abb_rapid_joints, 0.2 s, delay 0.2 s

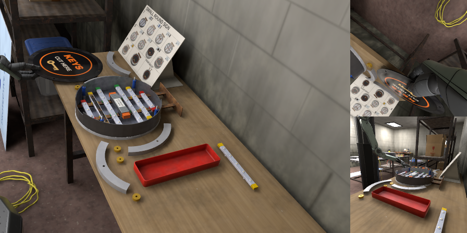R joints -110 13 61 -71 -64 -85, 130 575 42, 72 65 23, 18 14 -97, 0, tips 22 73 141, 27 92 150, 5 92 149, -16 91 146. Torso joints 708. Base. Camera 976 -714 908, -10 80 -59, 96 23 16
MoveAbsJ [-109.7,13.3,61.3,-70.5,-64.5,-85.1], vmax, fine, tool0;
g_MoveTo 0.0;
Set_thumb [21.8,73.5,141.0];
Set_index [27.3,91.8,150.0];
Set_middle [4.9,91.9,149.5];
Set_ring [-16.5,90.6,145.8];
Set_torso [708.3];
Set_base [0.0,0.0,0.0];

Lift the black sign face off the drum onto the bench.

MoveAbsJ [-107.2,12.7,67.2,-58.0,-63.7,-94.9], vmax, fine, tool0;
Set_thumb [26.8,109.2,110.6];
Set_index [26.4,60.9,141.1];
Set_middle [5.1,79.0,146.4];
Set_ring [-15.7,85.8,144.6];
